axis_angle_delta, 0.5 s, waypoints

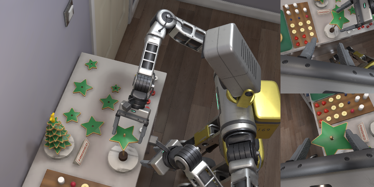R 449 114 221, 23 63 -74, 94 -34 0, 93. L 375 258 358, 43 -38 -82, -66 -75 0, 55. Base. Camera 483 806 1564, -5 -55 -84, -100 0 6

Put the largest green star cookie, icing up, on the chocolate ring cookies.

right position: 0.0 0.1 -10.0; rotation: 0.01 0.61 0.79 0.1; gripper: 9.1
base: 0.0 0.0 0.0
